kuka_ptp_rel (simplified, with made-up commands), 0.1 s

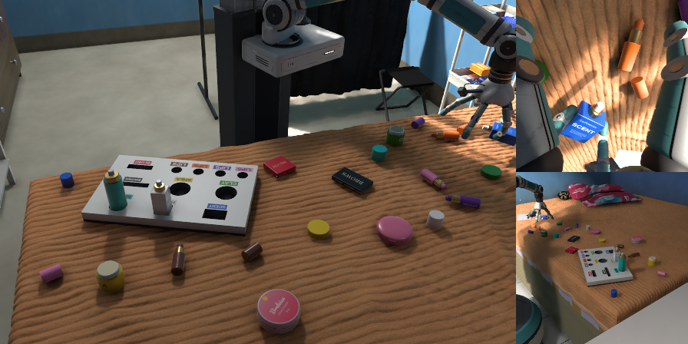R joints -17 58 54 0 68 -78, 739 212 718, 0 0 -100, -9 100 0, 158, tips 0 -119 127, 110 -36 130, 69 95 129, -27 42 147, -49 -17 146. Torso joints 464. Base. Camera 1252 -1028 1398, -64 49 -59, 61 79 1

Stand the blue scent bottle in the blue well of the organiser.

; hold
